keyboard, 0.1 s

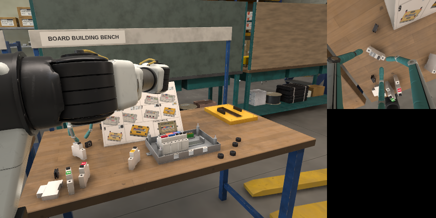R -372 391 860, 0 100 0, 81 0 -58, 65, tips 0 -72 200, 19 11 200, -19 11 199. Base. Camera 497, -1 30 95, 100 3 0

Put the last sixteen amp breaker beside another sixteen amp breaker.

> f1
